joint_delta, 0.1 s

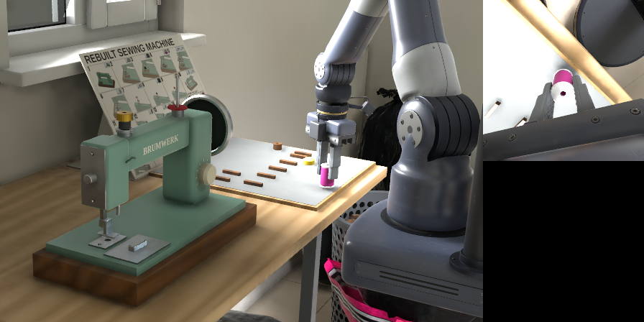R joints 37 31 112 0 37 83, 329 -205 49, -1 0 -100, -87 50 1, 29. Torso joints 513. Base. Camera -222 1313 558, 43 -85 -29, -89 -46 4

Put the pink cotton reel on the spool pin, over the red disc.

R481468497500536519472
